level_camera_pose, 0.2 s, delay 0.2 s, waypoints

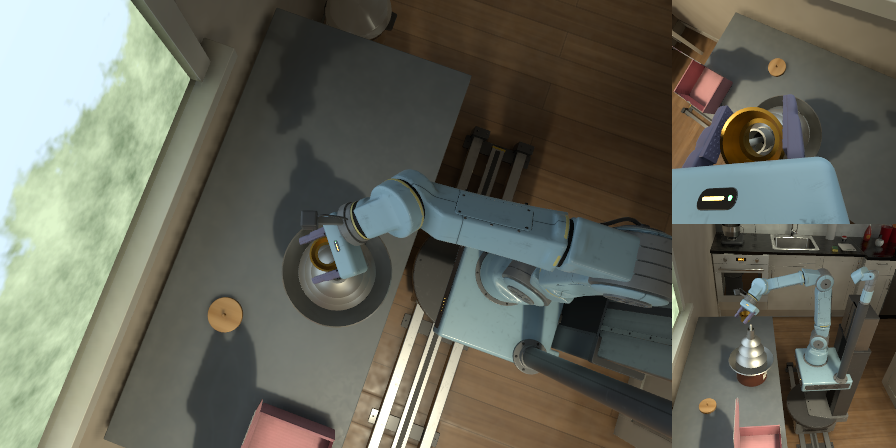R -47 765 47, -77 58 -26, -32 1 95, 58. Base. Camera 1950, 0 99 10, 100 0 0
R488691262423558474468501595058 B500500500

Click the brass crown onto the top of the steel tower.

R492699254424558472466501594049 B500499500
